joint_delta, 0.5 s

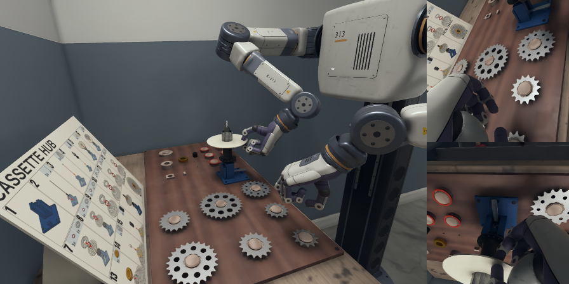R joints 93 2 -126 113 59 -101 -14, 449 -106 962, 70 -71 -9, 1 13 -99, 0, tips 17 36 106, 19 50 108, 6 45 63, -10 43 56, -22 42 51. L joints 58 61 -81 116 67 -42 1, 464 172 902, 0 0 -100, -58 82 0, 10, tips 17 -29 106, 18 -65 107, 6 -43 74, -10 -40 66, -22 -39 59. Torso joints 757. Base. Camera 790 477 1210, -37 -87 -34, -91 40 -5

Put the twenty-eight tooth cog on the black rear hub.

R495486508499508488509514t500491500i498518500m500498508r500498506l500498504 L500501500500500500499499t500500499i500500500m500500500r500500500l500500500 B500500500
